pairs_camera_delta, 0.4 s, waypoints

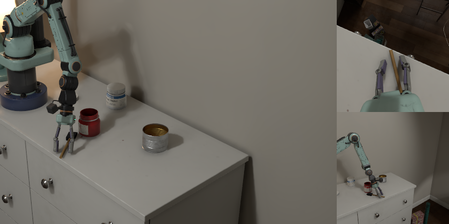R -325 110 1738, -8 100 -1, -99 -8 9, 34. Camera 936, 3 -88 -46

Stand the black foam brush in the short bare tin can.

position x=+0 y=+0 z=+0 rotation rx=+0.3 ry=-0.8 rz=-0.1 grip=-34
